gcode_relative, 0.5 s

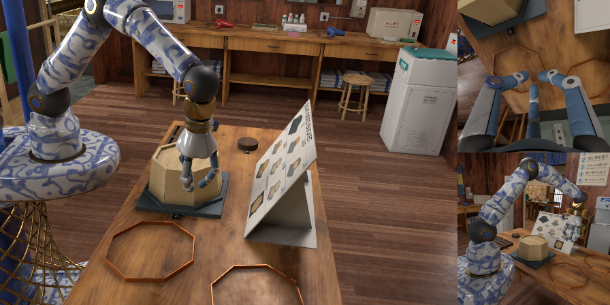R 471 -276 183, -5 8 -100, 55 -83 -9, 20, tips 0 -18 147, 15 9 146, -15 9 146. Base. Camera 479 -1095 684, 8 89 -45, 100 -6 5

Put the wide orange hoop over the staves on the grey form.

G91 G1 X0.0 Y0.0 Z0.0 A0.0 B0.0 C0.0 S20.0
M100 (base) -14.0 -83.7 0.1
